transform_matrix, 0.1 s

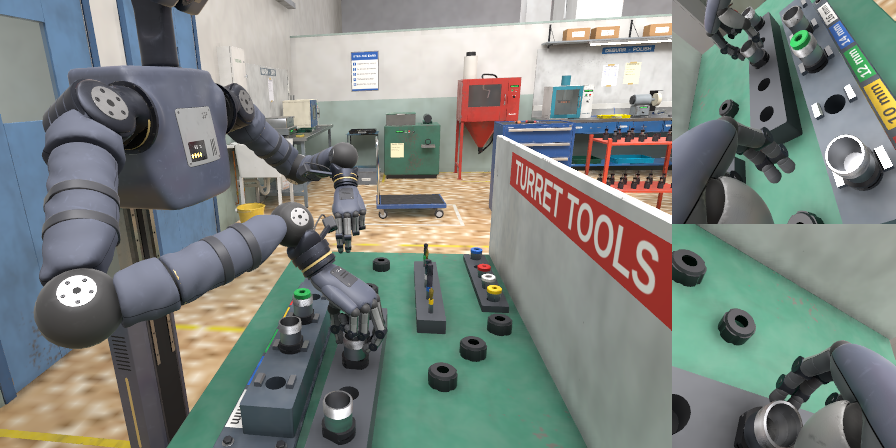R 492 -189 97, 0 0 -100, 98 -18 0, 36, tips 15 17 124, 24 68 125, 6 68 125, -10 40 66, -21 39 59. L 380 155 141, 2 0 -100, -30 95 0, 45, tips 15 -17 124, 24 -77 125, 6 -77 125, -10 -40 63, -21 -39 58. Base. Camera 646 -811 494, -27 92 -29, 96 27 -4
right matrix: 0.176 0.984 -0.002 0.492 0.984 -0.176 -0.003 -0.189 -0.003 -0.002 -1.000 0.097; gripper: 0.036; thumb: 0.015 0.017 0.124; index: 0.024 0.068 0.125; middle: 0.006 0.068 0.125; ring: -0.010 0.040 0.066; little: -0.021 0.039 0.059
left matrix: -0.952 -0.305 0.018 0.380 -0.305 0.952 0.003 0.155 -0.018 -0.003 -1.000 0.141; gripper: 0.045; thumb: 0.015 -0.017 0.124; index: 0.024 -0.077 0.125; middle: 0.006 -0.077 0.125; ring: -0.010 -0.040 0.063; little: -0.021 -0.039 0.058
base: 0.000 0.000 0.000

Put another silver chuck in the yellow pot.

right matrix: 0.176 0.984 -0.003 0.491 0.984 -0.176 -0.003 -0.189 -0.003 -0.002 -1.000 0.100; gripper: 0.018; thumb: 0.016 0.036 0.121; index: 0.023 0.060 0.124; middle: 0.006 0.057 0.122; ring: -0.010 0.040 0.063; little: -0.021 0.039 0.056
left matrix: -0.921 -0.372 0.118 0.421 -0.369 0.928 0.050 0.192 -0.128 0.002 -0.992 0.135; ring: -0.010 -0.040 0.064; little: -0.021 -0.039 0.059
